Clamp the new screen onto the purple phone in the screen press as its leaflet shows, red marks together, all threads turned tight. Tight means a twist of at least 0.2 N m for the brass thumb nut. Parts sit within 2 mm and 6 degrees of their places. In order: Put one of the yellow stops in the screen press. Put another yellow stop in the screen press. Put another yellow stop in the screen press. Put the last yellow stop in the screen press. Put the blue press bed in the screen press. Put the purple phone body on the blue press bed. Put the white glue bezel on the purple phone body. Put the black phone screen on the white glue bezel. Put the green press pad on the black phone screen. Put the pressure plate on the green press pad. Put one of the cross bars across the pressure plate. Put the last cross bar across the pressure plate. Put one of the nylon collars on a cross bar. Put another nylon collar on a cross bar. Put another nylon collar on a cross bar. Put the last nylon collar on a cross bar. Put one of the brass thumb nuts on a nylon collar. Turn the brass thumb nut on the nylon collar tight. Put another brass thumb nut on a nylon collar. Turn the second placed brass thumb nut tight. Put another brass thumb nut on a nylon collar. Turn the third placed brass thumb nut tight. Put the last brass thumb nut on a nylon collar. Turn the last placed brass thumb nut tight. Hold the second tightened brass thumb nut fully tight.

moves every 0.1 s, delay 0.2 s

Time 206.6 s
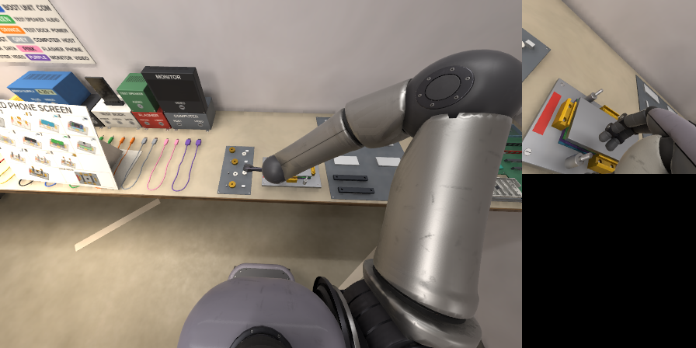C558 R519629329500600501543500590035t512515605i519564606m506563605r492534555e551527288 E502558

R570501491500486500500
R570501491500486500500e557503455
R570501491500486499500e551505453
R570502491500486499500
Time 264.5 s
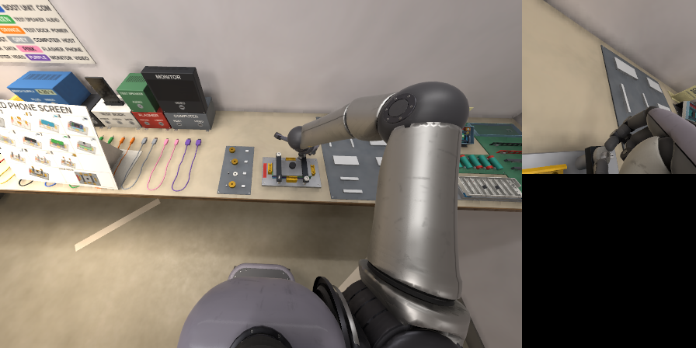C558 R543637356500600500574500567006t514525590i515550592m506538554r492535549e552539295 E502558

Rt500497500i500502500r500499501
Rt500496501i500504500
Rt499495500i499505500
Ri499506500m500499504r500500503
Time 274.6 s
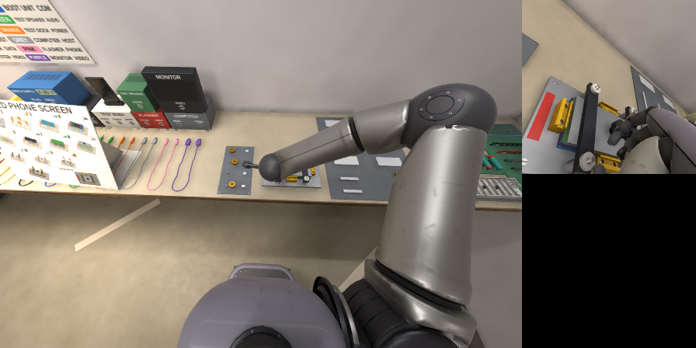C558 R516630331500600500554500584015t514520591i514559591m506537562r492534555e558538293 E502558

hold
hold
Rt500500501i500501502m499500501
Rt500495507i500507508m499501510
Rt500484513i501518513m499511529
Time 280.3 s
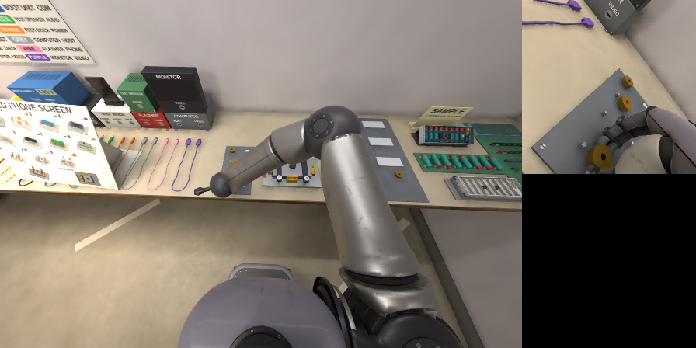C558 R471644328500600500505500600020t513523604i520555605m505556605r492534553e528551301 E502558

R527459517500493499500r500500498
R540469526500490499500r500500498
R549480531500487500500r500500498e555487492
R554488535500486500500e557494491
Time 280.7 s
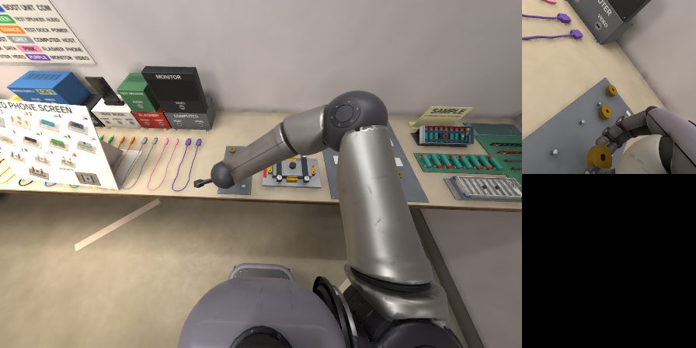C558 R475633331500600500501500600021t513522604i520555605m506555605r492534550e534543298 E502558

R557491536500486500500t501513497m499493498r500501498
R558494537500487500500t501515496i499493498
R558495537500488500500t502516495m499492497
R558496538500489500500i499492497r500501499
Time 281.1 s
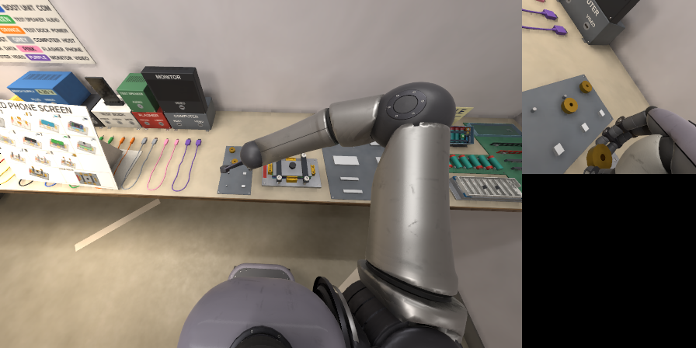C558 R491627341500600500487500599020t513522605i520555606m506555605r492534548e551539295 E502558

R553500534500490500500
R543505528501492500500r500501500
R529508518
R515507509
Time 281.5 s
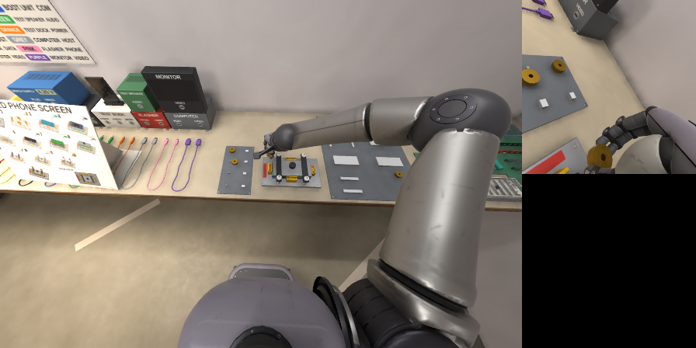C558 R509626353500600500475500597020t513522604i519555605m505555605r492535547e563539291 E502558

hold
Rt500510498i500495499m500495499
hold
Rm500494498
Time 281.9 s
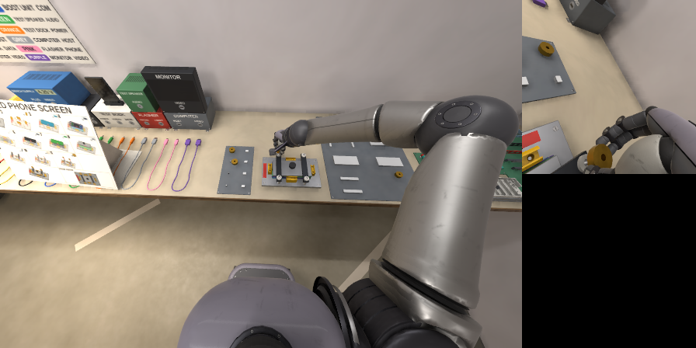C558 R517629358500600500470500595020t513522604i519555605m505555605r492536547e566541291 E502558

Rt500511497
hold
hold
R498499499
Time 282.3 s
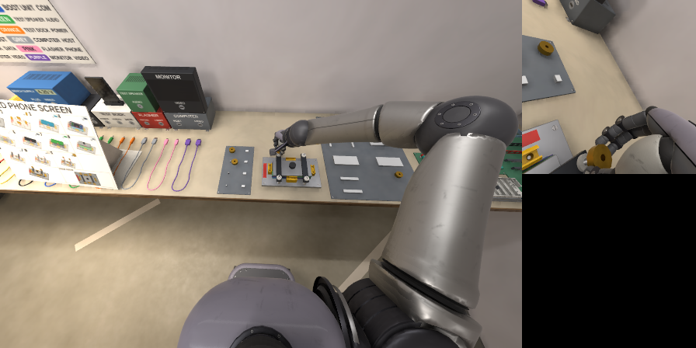C558 R517629358500600501470500596020t513522605i520555605m505555605r492536547e566541291 E502558

hold
hold
R498500499
R498502499
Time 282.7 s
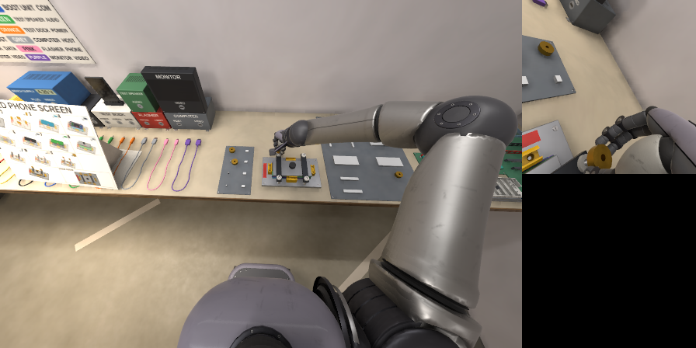C558 R517629358500600500470500596020t513522604i520555605m505555605r492536547e566541291 E502558

R498506499
R498509499
hold
R499504500500499500500
hold
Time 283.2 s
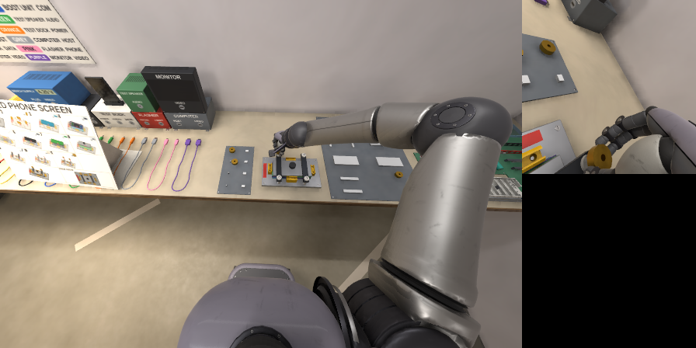C558 R517631358500600500470500596020t513522604i520555605m505555605r492536547e566542292 E502558

hold
Rt502511497
hold
R499500499499513500500t502513497i499495499
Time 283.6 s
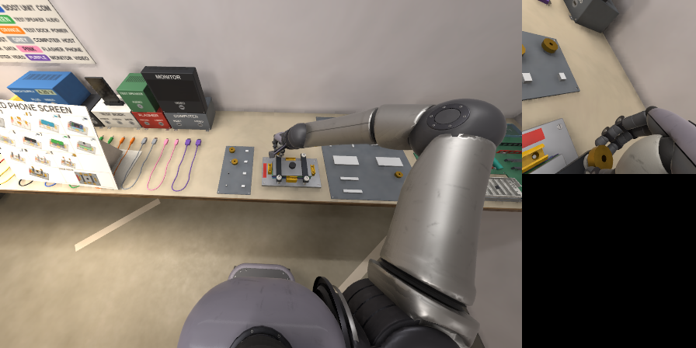C558 R517632358500600500470500595020t512522604i520554605m505555605r492536547e565543292 E502558

R499500499499534500500t502515496i498494498m500493497e492505506
R498500499500555500500t502513497
R498500499501568499500t502514496i499493498m500492497
R499500499501573499500t502516496
